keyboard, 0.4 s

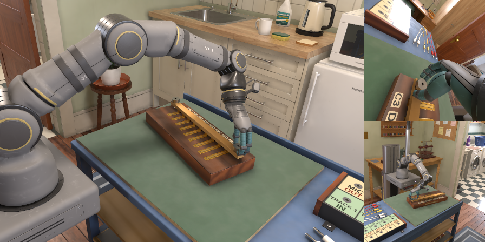R 170 449 669, 0 100 0, 17 0 -99, 34, tips 13 15 105, 20 62 105, 5 62 105. Base. Camera 540, 2 49 87, 100 -5 0

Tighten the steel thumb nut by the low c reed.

> r1 w1 i1 q45
